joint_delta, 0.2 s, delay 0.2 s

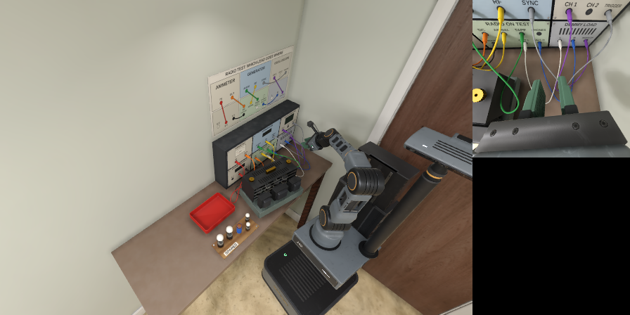R joints 125 -15 122 42 40 101, -100 -372 230, 1 -73 -68, -95 -23 23, 25. Torso joints 365. Base. Camera 773 238 1039, -41 -61 -68, -84 55 1

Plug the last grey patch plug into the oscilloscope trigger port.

R483281621380642695500 B500500500
